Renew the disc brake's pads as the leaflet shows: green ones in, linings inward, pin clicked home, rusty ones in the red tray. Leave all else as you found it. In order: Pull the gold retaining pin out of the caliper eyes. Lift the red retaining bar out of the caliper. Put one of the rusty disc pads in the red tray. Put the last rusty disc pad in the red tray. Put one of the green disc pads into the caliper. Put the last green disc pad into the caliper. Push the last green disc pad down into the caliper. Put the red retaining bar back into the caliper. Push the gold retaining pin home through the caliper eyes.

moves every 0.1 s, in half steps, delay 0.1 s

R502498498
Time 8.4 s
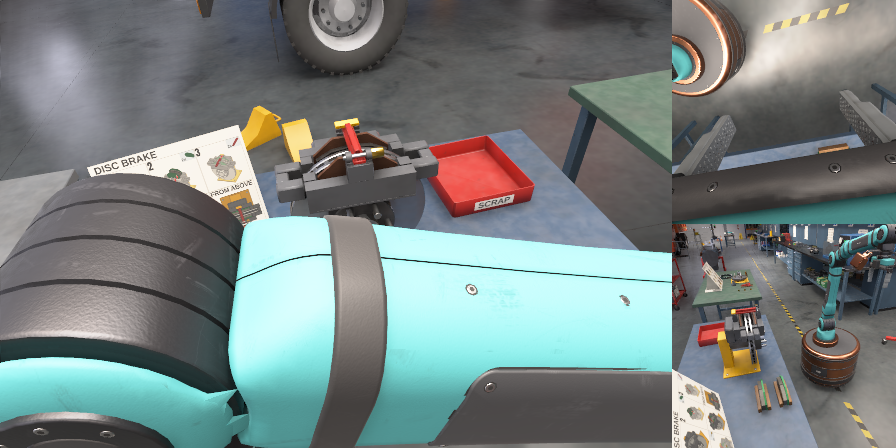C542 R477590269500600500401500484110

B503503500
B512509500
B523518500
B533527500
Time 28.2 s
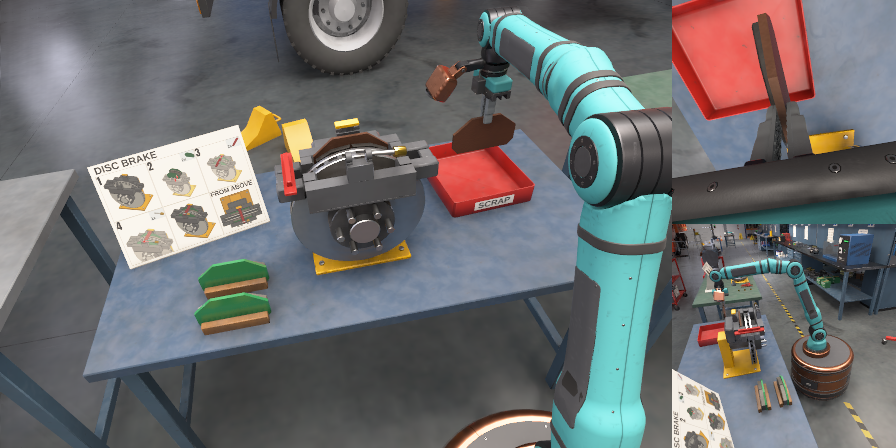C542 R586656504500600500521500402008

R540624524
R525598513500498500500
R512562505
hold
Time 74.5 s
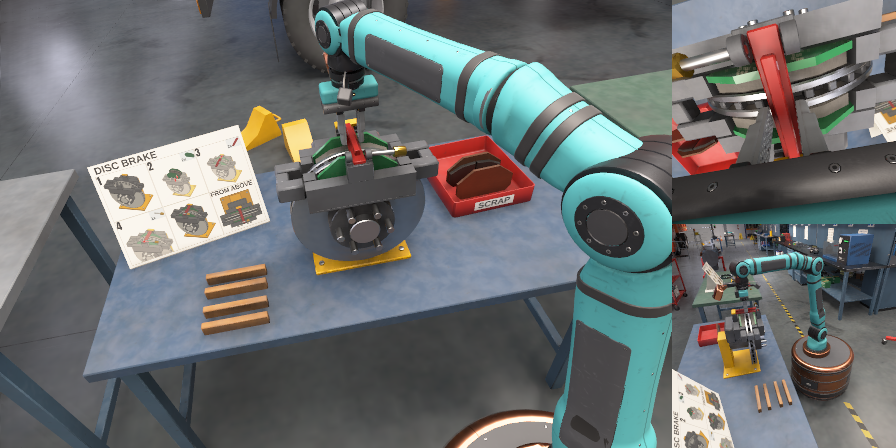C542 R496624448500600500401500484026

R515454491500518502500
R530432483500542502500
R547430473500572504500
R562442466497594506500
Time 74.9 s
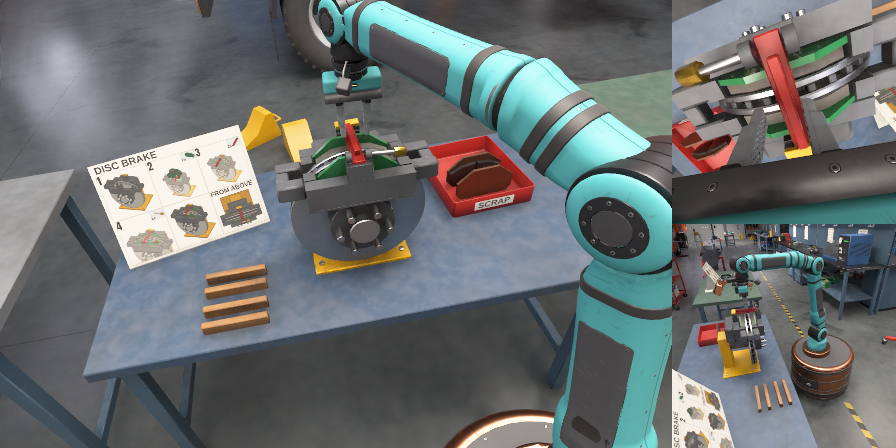C542 R500616447499600500400499504038

R566454464495608506500
R568468465495612506500
R566480464493614505500
R566498464493614505500
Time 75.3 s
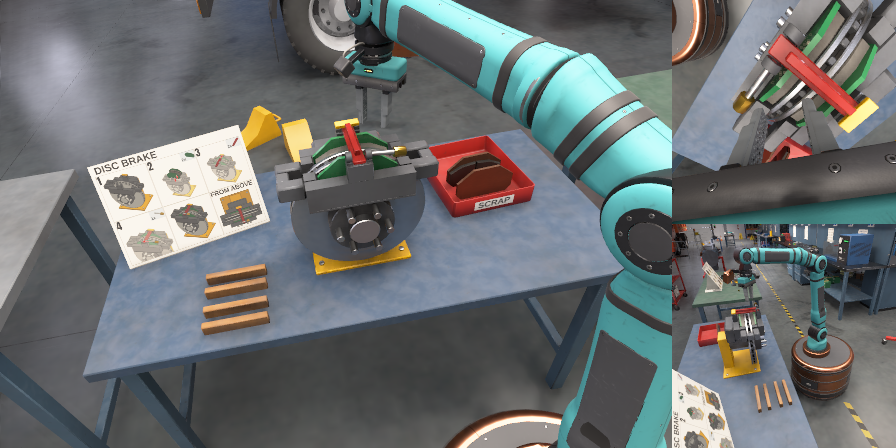C542 R510610441495600499421496562038

R564516464491614505500
R553540469492602503500
R538562478492586503500
R521572488494560501500
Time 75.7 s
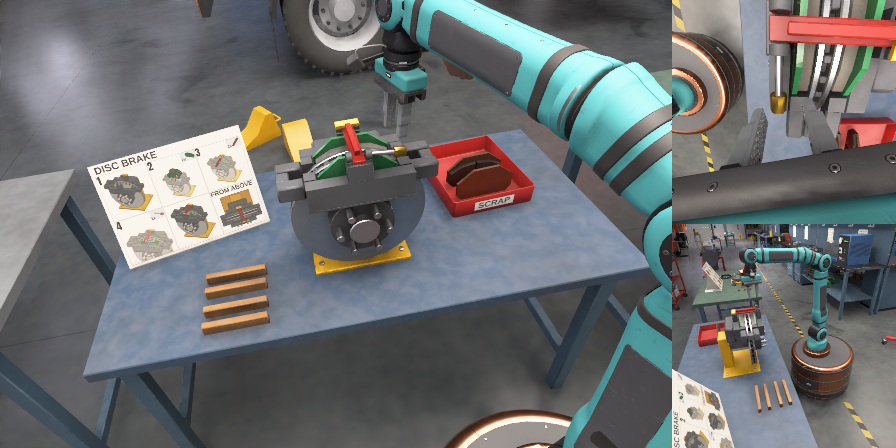C542 R519615436491600499470498595038

R511572495
R504556496498514500500
hold
hold
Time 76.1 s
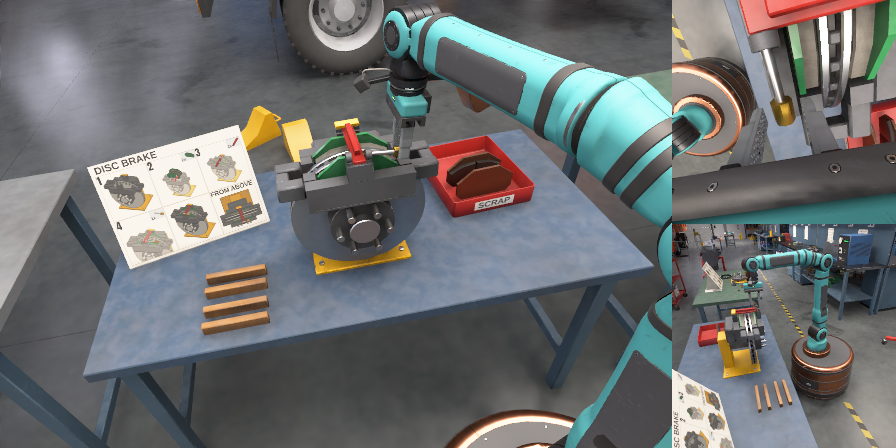C542 R520625436491600499484500599038

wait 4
R500498498
hold
R500500498
hold
R500498498
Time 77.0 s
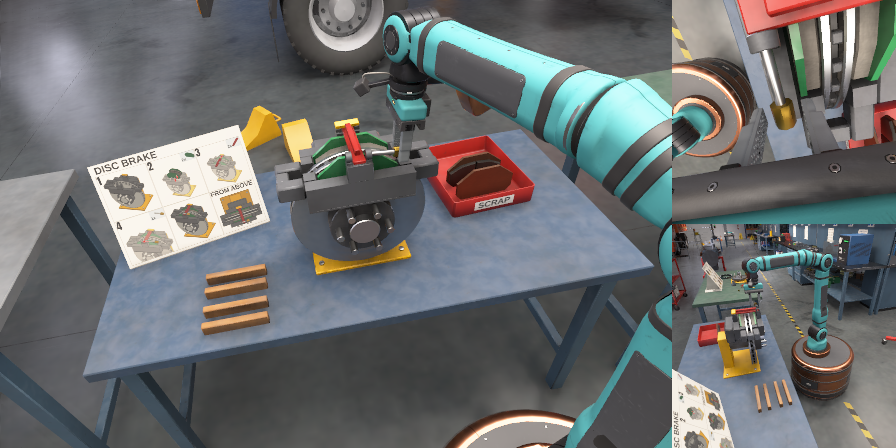C542 R520626436491600499484500599038

hold
hold
R502498498500500500462
hold
hold
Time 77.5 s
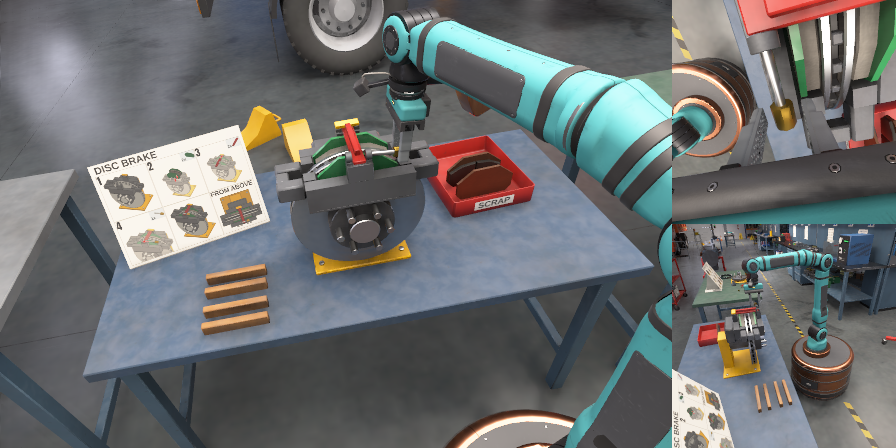C542 R520626436491600498484500599026

hold
R500494498501500494500
R500488498504500484500
R492486497504500480500
